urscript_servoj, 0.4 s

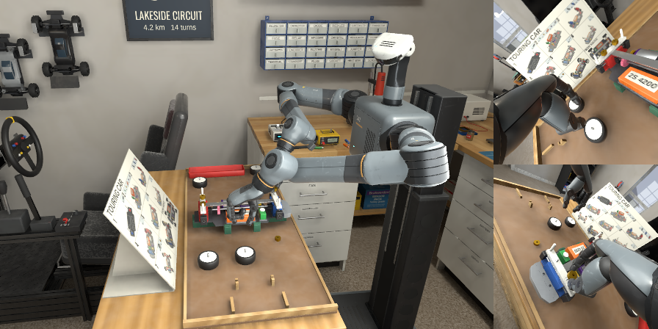R joints 79 58 -84 137 45 -65 77, 450 27 129, 0 0 -100, 85 52 0, 5, tips 16 32 123, 25 61 125, 6 45 64, -14 43 57. L joints 80 89 -90 123 60 -46 60, 587 248 137, 0 0 -100, -99 14 0, 14, tips 17 -25 124, 25 -68 125, 6 -44 75, -13 -40 67. Torso joints 653. Base. Camera 670 1166 737, -10 -91 -41, -99 10 1
servoj([1.3848, 1.0065, -1.4678, 2.3902, 0.7876, -1.1381, 1.3386]) # right
rq_move(243) # right
set_thumb([0.016, 0.032, 0.123]) # right
set_index([0.025, 0.061, 0.125]) # right
set_middle([0.006, 0.045, 0.064]) # right
set_ring([-0.014, 0.043, 0.057]) # right
servoj([1.3935, 1.5544, -1.5670, 2.1497, 1.0460, -0.8065, 1.0426]) # left
rq_move(217) # left
set_thumb([0.017, -0.025, 0.124]) # left
set_index([0.025, -0.068, 0.125]) # left
set_middle([0.006, -0.044, 0.075]) # left
set_ring([-0.013, -0.040, 0.067]) # left
set_torso([0.653])
set_base([0.000, 0.000, 0.0000])

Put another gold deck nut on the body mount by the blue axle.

servoj([1.3740, 1.0021, -1.4764, 2.3903, 0.7592, -1.1387, 1.3462]) # right
rq_move(255) # right
set_thumb([0.019, 0.041, 0.120]) # right
set_index([0.024, 0.053, 0.122]) # right
set_middle([0.006, 0.044, 0.064]) # right
set_ring([-0.013, 0.042, 0.057]) # right
rq_move(216) # left
set_index([0.025, -0.067, 0.125]) # left
set_ring([-0.013, -0.040, 0.066]) # left
